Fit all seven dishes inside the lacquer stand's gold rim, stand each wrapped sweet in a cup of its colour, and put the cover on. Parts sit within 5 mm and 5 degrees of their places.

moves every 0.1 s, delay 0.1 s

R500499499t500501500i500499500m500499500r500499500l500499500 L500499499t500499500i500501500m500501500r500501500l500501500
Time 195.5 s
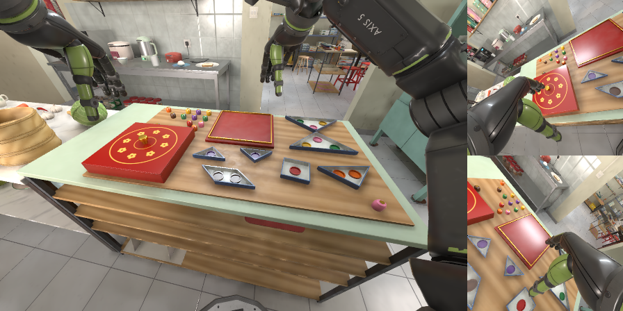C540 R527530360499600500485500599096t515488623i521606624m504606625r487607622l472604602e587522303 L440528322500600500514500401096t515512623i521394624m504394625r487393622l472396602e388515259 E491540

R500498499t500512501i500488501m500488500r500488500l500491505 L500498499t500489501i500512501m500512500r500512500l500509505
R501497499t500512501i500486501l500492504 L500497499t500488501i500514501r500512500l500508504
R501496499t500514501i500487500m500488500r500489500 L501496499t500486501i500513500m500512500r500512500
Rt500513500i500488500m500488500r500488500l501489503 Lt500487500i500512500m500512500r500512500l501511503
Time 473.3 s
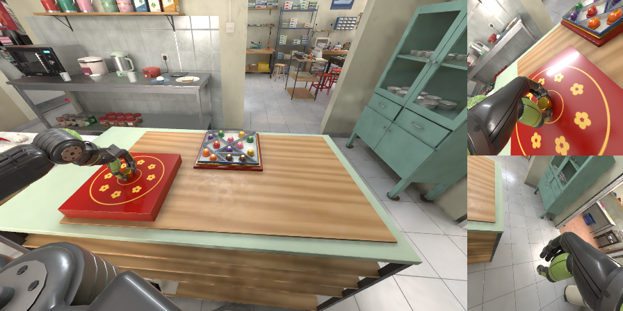C538 R631559233500600501567500574015t515532625i521562625m504562625r488562622l473564609e613555153 L409599345501600499498499400016t515466622i523435624m505436623r490460563l479461557e376557253 E527539

Li499512497r500500497
Lt501483494r500500497l500500498
Lr500499497l500500498
L501497501
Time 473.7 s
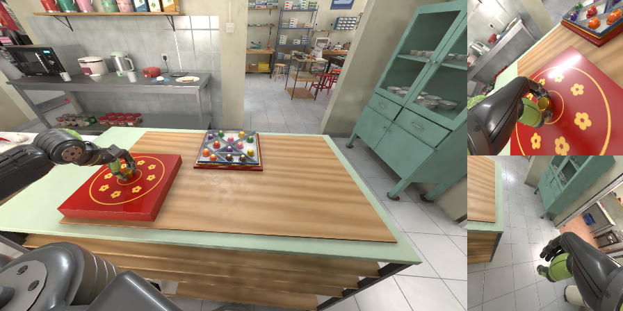C538 R631559233500600501567500574015t515532625i521562625m504562625r488562622l473564609e613555153 L409599346500600499498499400015t515467623i524436625m506437623r491460559l479461554e376557253 E527539

Lm500507498l500499498
Lt501484495r499499499
hold
hold
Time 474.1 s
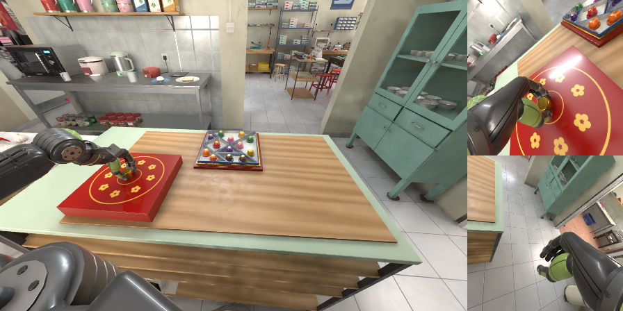C538 R631559233500600501567500574015t515532625i521562625m504562625r488562622l473564609e613555153 L409598346500600499498499400015t515467623i524436625m506437624r490459557l479460552e376557253 E527539

L501490501i498510497r500499499l500499499e500504501
L504480503
L514471509
L525466516t502482494r500499499l500499500
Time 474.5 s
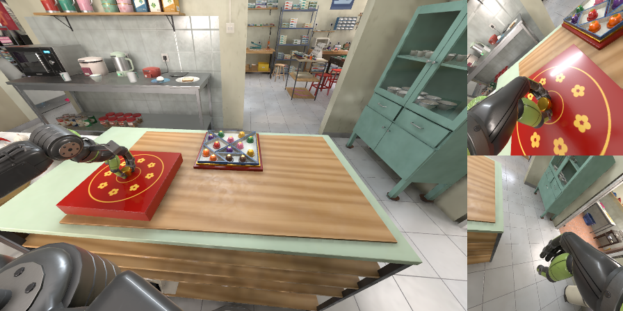C538 R631559233500600501567500574015t515532625i521562625m504562625r488562622l473564609e613555153 L410594346500600499498499400016t514467623i524436625m506437624r490458556l478459551e376557256 E527539

L537471524
L545481529
L548491530
L549496530
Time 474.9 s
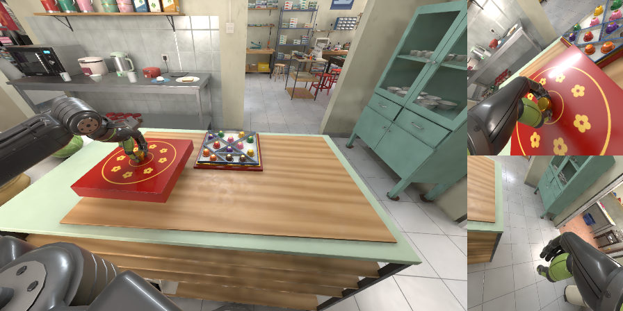C538 R631559233500600501567500574015t515532625i521562625m504562625r488562622l473564609e613555152 L426584356500600499498499400016t514467623i524436625m506437624r490457556l478458551e379554278 E527539

L549499530
L550499531t502484494
L549499531
L549498531
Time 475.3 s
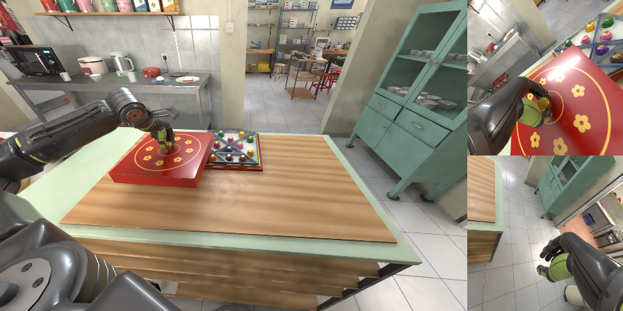C538 R631559233500600501567500574015t515532625i521562625m504562625r488562622l473564609e613555152 L447584369501600499498499400016t514467623i524436625m506437624r490457556l478458551e390552300 E527539

L549498530e538496543
Re501502502 L549498530e541495540
L548498530e541495535
L548498530
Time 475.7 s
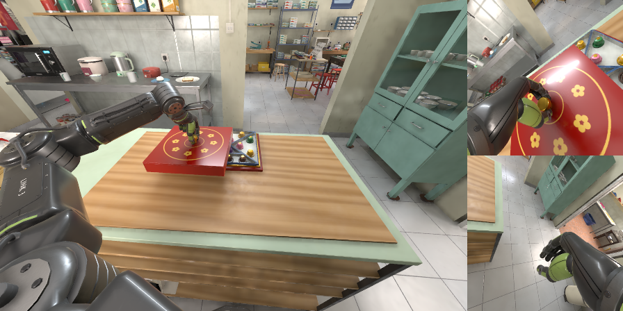C538 R631559233500600500567500574015t515532625i521562625m504562625r488562622l473564609e613555152 L468584382500600498498498400016t514467623i524436625m506437624r490457556l478458551e407551317 E527539

L548497530
L547498529
L544498527
L538498524
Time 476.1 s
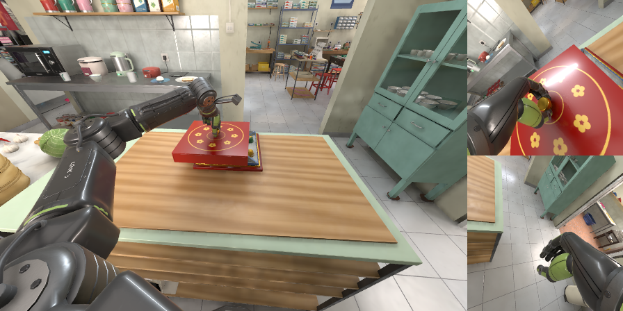C538 R631559233500600500567500574015t515532625i521562625m504562625r488562622l473564609e613555152 L489584395501600498498498400015t514467623i524436625m506437624r490457556l478458551e428550328 E527539

L525501516501500500500
L513503509
L503502504e507498502
Le501497500
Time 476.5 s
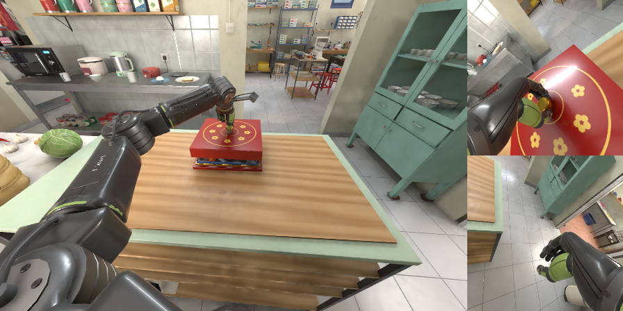C538 R631559233500600500567500574015t515532625i521562625m504562625r488562622l473564609e612555152 L499586401500600498498498400015t514467623i524436625m506437624r490457556l478458551e437550331 E527539

hold
hold
hold
L499498499
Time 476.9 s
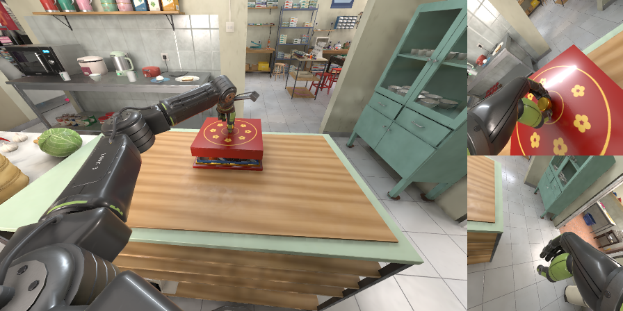C538 R631558233500600501567500574015t515532625i521562625m504562625r488562622l473564609e613555153 L499584401500600499498499400015t514467623i524436625m506437624r490457556l478458551e437549331 E527539

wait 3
Lt503484495i498511497m500508497
L498498498
L498499497
hold
